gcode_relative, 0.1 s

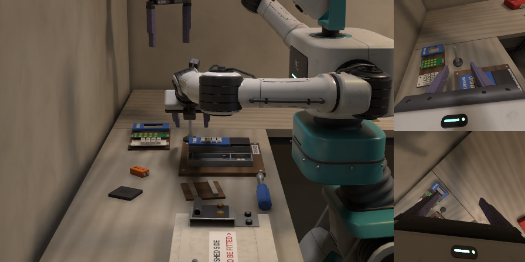R 450 -521 267, 0 0 -100, -78 -63 0, 128. L 393 -218 81, -7 -78 -62, -100 9 1, 68. Base. Camera 471 1493 560, -5 -96 -28, -100 5 0

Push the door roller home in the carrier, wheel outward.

T2 G91 G1 X-0.2 Y-1.2 Z-1.2
